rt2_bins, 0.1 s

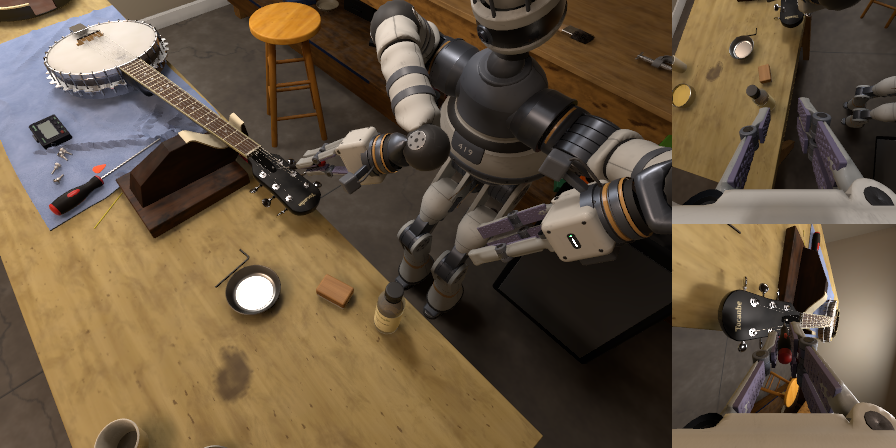R 487 -79 138, 37 -77 -52, 16 -50 85, 13. L 440 260 223, 26 -53 -81, -96 -19 -19, 35. Camera 780 350 670, -37 -45 -81, -77 63 0

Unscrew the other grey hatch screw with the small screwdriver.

0 129 128 127 128 128 128 255 128 128 127 128 129 129 181
